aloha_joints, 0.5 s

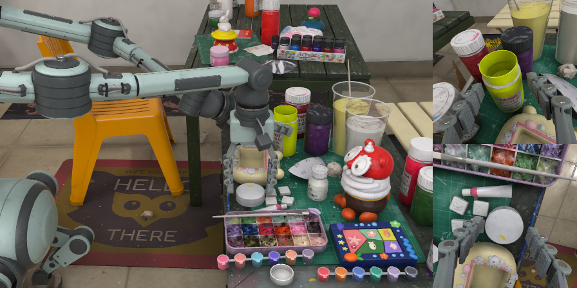R joints 84 -4 -93 24 -90 84 119, 732 -34 41, 0 0 -100, -100 2 0, 69. L joints 71 16 -85 70 12 -81 93, 803 143 90, 75 44 -49, 51 -86 0, 69. Torso joints 22. Camera 658 -894 631, 0 87 -50, 100 -1 -1
[1.248, 0.284, -1.487, 1.214, 0.211, -1.421, 1.621, 0.60, 1.466, -0.063, -1.616, 0.421, -1.579, 1.463, 2.077, 0.60, 0.022]

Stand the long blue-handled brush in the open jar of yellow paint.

[1.294, 0.456, -1.472, 1.650, 0.272, -1.530, 1.547, 0.60, 1.493, 0.119, -1.625, 0.773, -1.598, 1.452, 2.250, 0.35, 0.022]
